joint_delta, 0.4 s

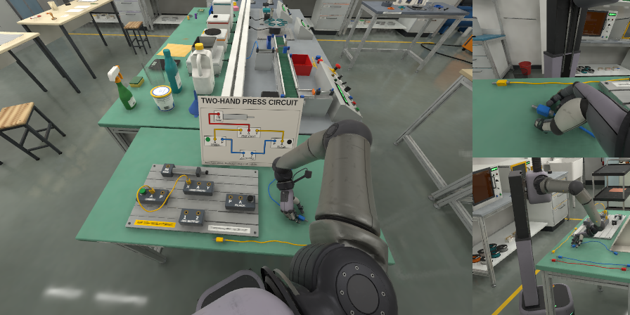R joints 102 51 14 88 -42 -78 -107, 226 -350 11, -60 -40 -69, -54 84 -1, 19, tips 13 15 105, 13 57 105, 6 36 63, -9 34 56. Torso joints 822. Base. Camera 118 -35 669, 56 -27 -79, -44 -90 0

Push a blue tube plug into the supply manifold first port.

R499500500499500500499489t499508500i500491500m500500500r500500500 B500500500
